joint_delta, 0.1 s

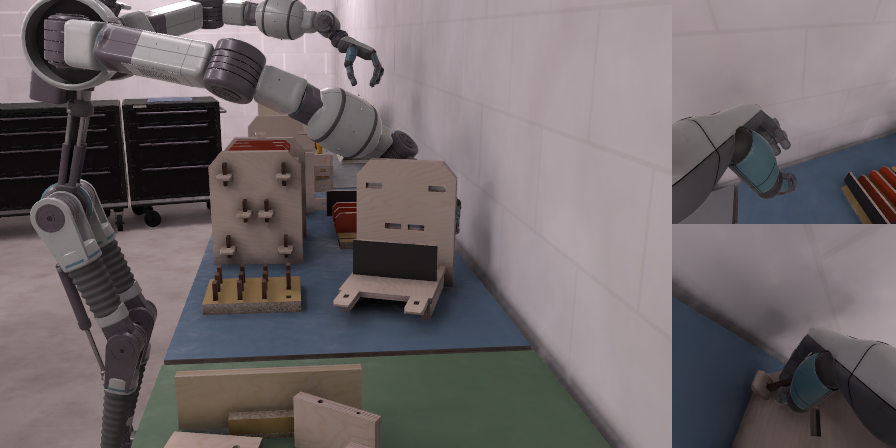R joints 96 33 -117 56 47 -63 64, 895 -478 91, -16 -49 -86, 91 -41 6, 2, tips 21 43 153, 25 75 155, 9 56 79. L joints 128 60 -122 85 117 -38 22, 812 356 416, -1 -47 -88, -100 2 -1, 42, tips 21 -27 153, 34 -89 154, 9 -89 154. Torso joints 543. Base. Camera 555 -2007 565, 6 96 -26, 100 -7 -1

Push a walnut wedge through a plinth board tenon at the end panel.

R521506495521505482496498t500502500i499498500m500498514 L500501500501500500500501t500500500i500500500m500500501 B500500500
